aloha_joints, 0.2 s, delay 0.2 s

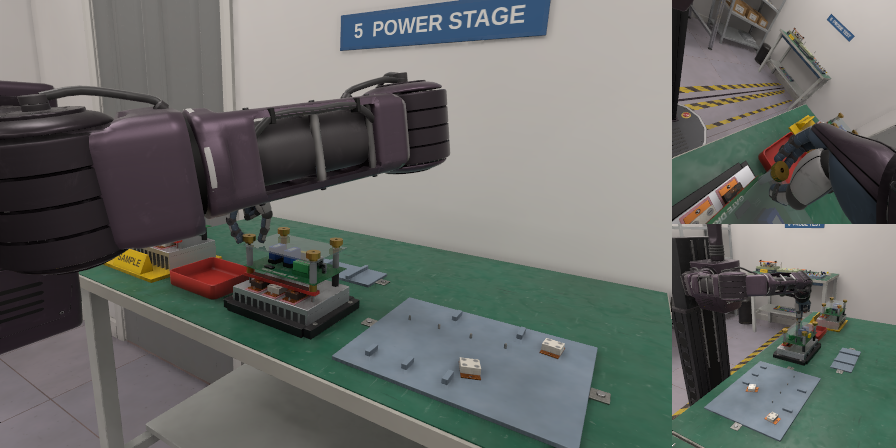R joints 99 26 -97 94 125 -60 -50, 442 45 124, 0 -1 -100, -33 94 -1, 23, tips 9 22 104, 21 57 106, 5 57 105, -9 36 47, -18 35 43. Torso joints 565. Base. Camera -59 -476 324, 80 55 -24, 57 -82 2
[1.728, 0.445, -1.699, 1.637, 2.179, -1.053, -0.869, 0.28, 0.009, 0.022, 0.104, 0.021, 0.057, 0.106, 0.005, 0.057, 0.105, -0.009, 0.036, 0.047, -0.018, 0.035, 0.043, 0.565, 0.000, 0.000, 0.000]

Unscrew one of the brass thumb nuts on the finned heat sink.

[2.034, 0.474, -2.051, 1.986, 1.627, -0.566, 0.366, 0.29, 0.009, 0.021, 0.104, 0.020, 0.058, 0.105, 0.005, 0.057, 0.105, -0.009, 0.036, 0.047, -0.018, 0.035, 0.043, 0.566, 0.000, 0.000, 0.000]
